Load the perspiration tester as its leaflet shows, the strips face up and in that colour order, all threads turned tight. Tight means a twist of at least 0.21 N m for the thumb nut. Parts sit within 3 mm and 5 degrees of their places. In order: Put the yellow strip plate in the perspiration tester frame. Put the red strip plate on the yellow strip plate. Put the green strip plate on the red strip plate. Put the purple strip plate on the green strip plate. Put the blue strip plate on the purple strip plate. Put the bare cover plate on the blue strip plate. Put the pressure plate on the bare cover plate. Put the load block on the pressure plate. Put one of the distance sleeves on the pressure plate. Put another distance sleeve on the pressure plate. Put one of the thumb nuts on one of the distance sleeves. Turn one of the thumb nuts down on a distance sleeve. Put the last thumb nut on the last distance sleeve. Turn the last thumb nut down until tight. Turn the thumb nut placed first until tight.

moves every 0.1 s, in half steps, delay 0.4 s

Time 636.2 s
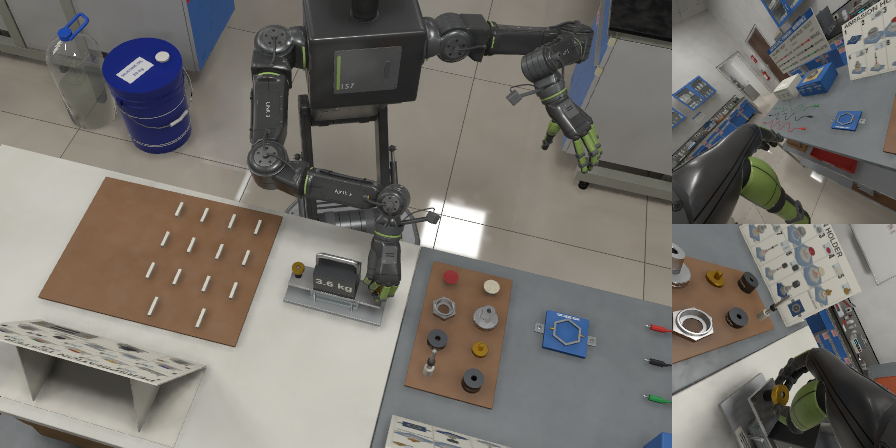C557 R529859436473596498510501401020t510527624i524562625m506562625r490540558l479539553e466814489 L635816499516597480441525577096t515512623i521394624m504394625r487393622l472396602e653807586

R505498504
hold
Rt514539482m497480490
Rt508521494i497491497m498490496
Rt499500500i500499500m500499500
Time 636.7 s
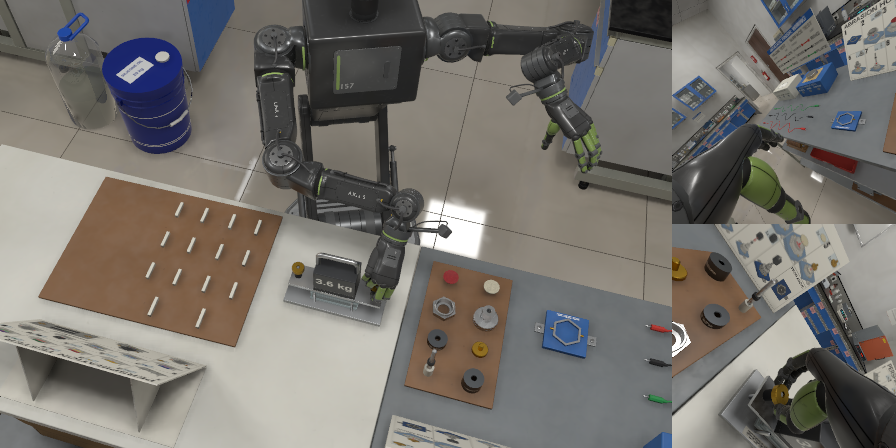C557 R529859436472596504486501401020t510527624i525562624m508563625r490542556l478541551e474814490 L635816499516597480441525577096t515512623i521394624m504394625r487393622l472396602e653807586

Rt499498500i500502500m500502500
Rt500496500i500504500m501504500
Rt502493499i500509500m500508499r500499502l500499501
Rt504495500i499508501m499507499r500497503l500499503
Rt504498501i499505501m498505500r500498506l501498506
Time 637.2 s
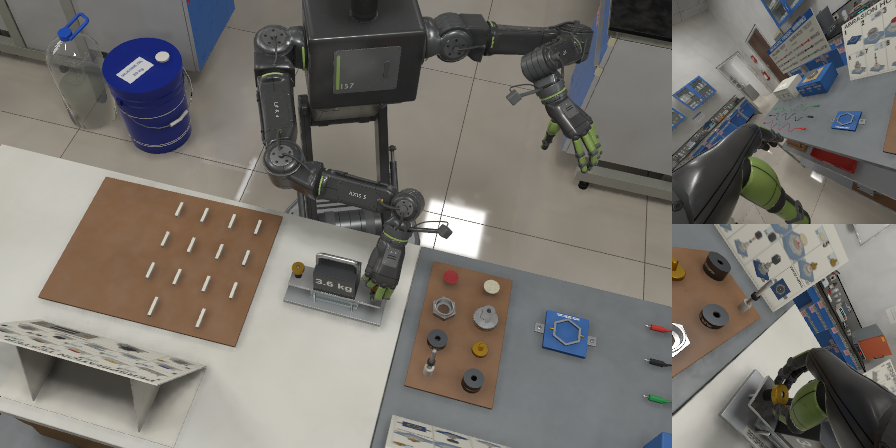C557 R529859436472596504485500401021t510526624i525562624m508563625r490543556l478541551e474814490 L635816499516597480441525577096t515512623i521394624m504394625r487393622l472396602e653807586

Rt503501501m498501501r500499504l500500504
R496498500500492500500i499500500r500500503l500500502
R497498503500478500500r500500502l500500502
R496498505498470499500m500499500r500500502
R494498504498468499500r500500502
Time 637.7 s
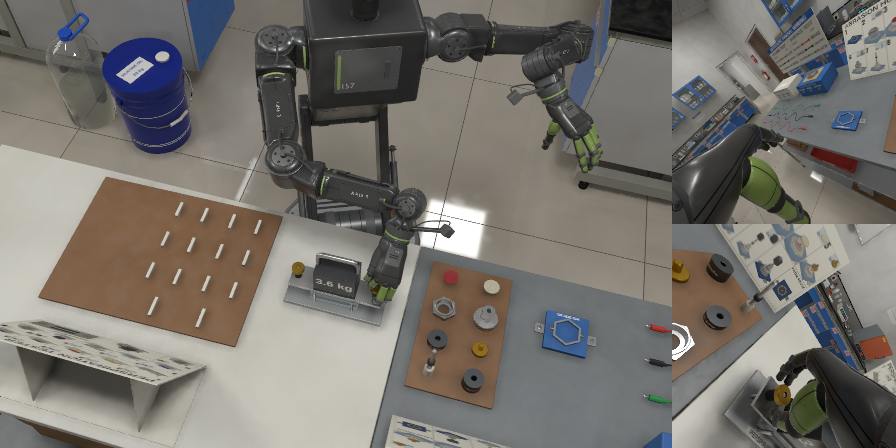C557 R530859436473596505486501401038t514520624i525572625m507573625r490540561l478540555e475814490 L635816500516597480441525577096t515512623i521394624m504394625r487393622l472396602e653807586

R495498502500466500500r500500502l500500502
R497498503501466498500r500500502e465496500
R497496503501466498500
R495496502500466500500l501499501
R495498502500466500500
